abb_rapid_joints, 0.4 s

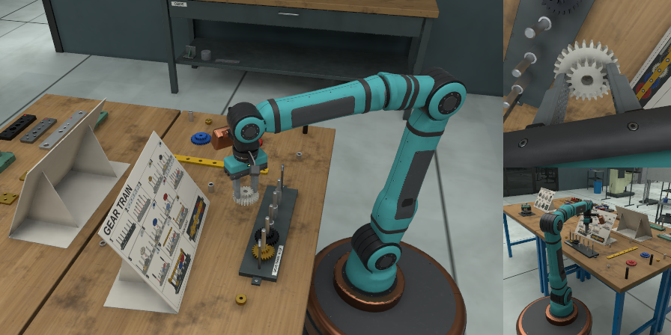R joints -39 -12 108 0 84 76, 425 298 1000, 1 0 -100, 59 81 0, 43. Base. Camera 13 1190 1818, 32 -73 -60, -91 -40 0
MoveAbsJ [-39.4,-12.3,107.7,-0.3,84.2,75.8], vmax, fine, tool0;
g_MoveTo 42.9;
Set_base [0.0,0.0,0.0];

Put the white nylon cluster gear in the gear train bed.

MoveAbsJ [-40.1,-12.3,107.5,0.1,84.6,76.5], vmax, fine, tool0;
g_MoveTo 34.5;
Set_base [0.2,0.0,0.0];
